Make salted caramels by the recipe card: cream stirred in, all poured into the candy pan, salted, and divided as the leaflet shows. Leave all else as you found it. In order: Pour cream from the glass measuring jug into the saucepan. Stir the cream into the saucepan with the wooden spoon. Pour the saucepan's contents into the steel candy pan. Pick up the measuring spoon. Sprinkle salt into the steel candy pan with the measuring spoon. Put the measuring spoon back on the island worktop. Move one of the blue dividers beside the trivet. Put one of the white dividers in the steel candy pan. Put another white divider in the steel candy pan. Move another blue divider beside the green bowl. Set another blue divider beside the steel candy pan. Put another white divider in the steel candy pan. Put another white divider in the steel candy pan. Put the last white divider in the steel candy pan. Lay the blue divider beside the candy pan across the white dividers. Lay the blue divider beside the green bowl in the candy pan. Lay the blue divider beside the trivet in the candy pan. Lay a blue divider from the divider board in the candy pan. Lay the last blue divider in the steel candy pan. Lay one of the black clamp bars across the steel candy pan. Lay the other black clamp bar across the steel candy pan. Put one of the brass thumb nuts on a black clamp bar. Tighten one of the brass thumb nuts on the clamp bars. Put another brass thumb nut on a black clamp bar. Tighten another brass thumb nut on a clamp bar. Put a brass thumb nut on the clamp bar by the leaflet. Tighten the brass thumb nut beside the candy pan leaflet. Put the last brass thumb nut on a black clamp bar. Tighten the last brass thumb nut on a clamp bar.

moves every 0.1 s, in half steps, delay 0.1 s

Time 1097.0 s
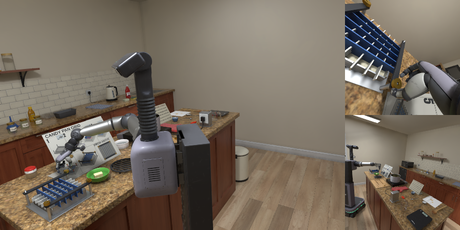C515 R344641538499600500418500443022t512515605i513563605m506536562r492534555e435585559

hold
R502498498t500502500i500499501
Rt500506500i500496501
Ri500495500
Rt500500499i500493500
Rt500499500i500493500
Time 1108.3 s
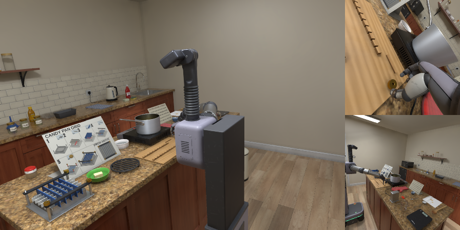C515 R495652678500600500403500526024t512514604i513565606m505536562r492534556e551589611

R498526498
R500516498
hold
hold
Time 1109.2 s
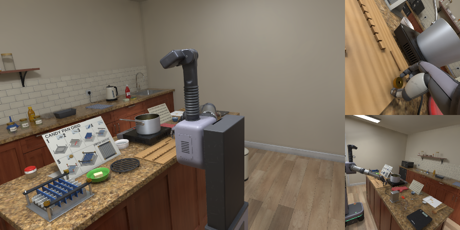C515 R494658678500600500403500526020t512517604i512562605m505536562r492534556e549591612

Ri500496500
Rt500504500i500495500
Rt500504500
Rt500504500i500496500
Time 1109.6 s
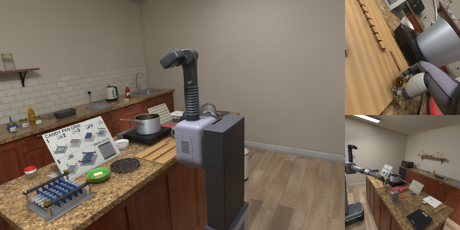C515 R494658678500600500404500526014t513520604i513557605m505536562r492534556e549591612

Rt500504500i500495500
Rt500502499i500497499
Rt500506498i501493498m500500499r500500498
Rt501511497i502489496m500500497
Rt501512497i502489497r500500497
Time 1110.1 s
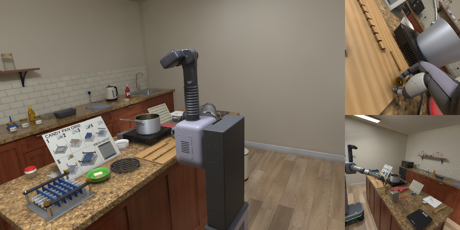C515 R494658678500600500404500526010t513522604i513554605m505536562r492534555e549591612

Rt501513497i502488497m500500497
R498494498m500500497r500500498
R498478498t501512497r500500498
R500454498m500500497r500500498
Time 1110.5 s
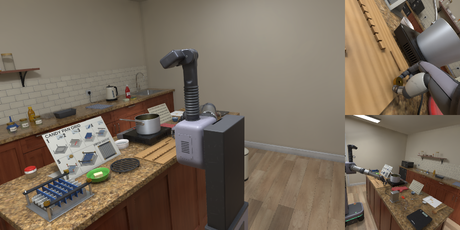C515 R494658678500600500404500526009t513524604i513554605m505537558r492534552e549591612

R500426496
R499404494500496500500i501488496m500500498r500500498
R486394482500482498500
R471398471501466494500m500501498r500501498
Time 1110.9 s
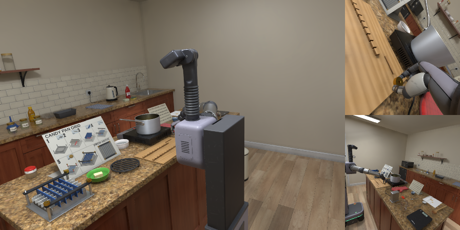C515 R494647678500600500403500526009t513524604i513554605m505537555r492534550e552587611

R454424457501450492500e467480505
R445452446501438492500
R444476440501432494500r500501499
R446484436498428496500
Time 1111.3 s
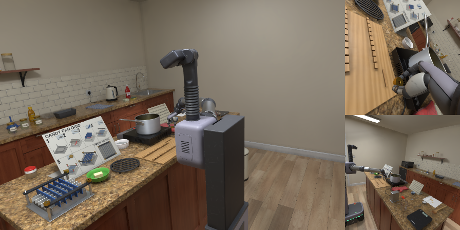C515 R488632672504600501400504499010t513524604i513554605m505538553r492535548e548583612

R449488434498428500500
R451488432496430504500
R453490431495430506500
R459490435495434508500
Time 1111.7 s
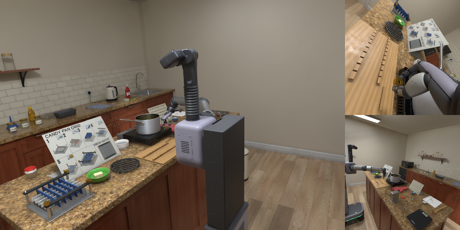C515 R478630661504600502411504456010t513524604i513554605m505538553r492536547e539582612

R473492455495454506500
R486494476
hold
hold
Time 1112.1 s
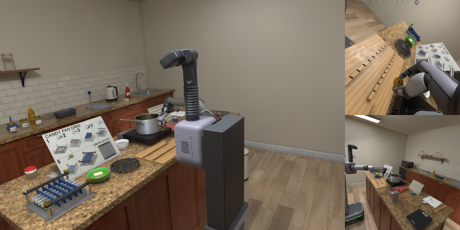C515 R472629652500600500428500430010t513524604i513554605m505538553r492536547e532581612

hold
B501503503
B503512512
R498498496 B506526524
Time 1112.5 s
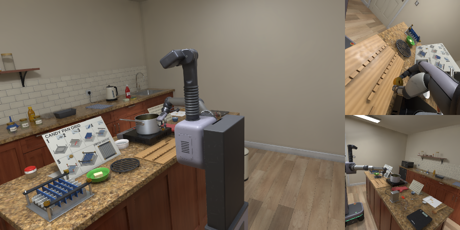C515 R472629652500600500429500430010t513524604i513554605m505538553r492536547e531582612

B509539536
B511548546
B511555553
B512560556
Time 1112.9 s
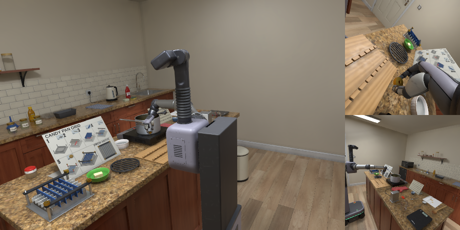C515 R445629635500600500436500423010t513524604i513554605m505538553r492536547e509581602

B512560556
B512557554
B511551549
B509541540
